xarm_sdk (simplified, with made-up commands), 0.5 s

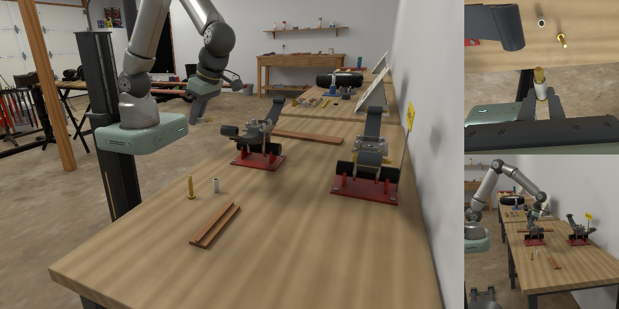R 401 -169 1017, -40 0 -92, -1 -100 0, 18. Base. Camera 829 -833 1216, -40 84 -37, 91 42 -3
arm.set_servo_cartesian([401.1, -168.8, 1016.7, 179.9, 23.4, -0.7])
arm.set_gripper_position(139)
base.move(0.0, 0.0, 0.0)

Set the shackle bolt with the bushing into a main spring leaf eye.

arm.set_servo_cartesian([396.8, -139.4, 987.4, 179.9, 31.8, -1.0])
arm.set_gripper_position(0)
base.move(0.0, 0.1, 0.0)
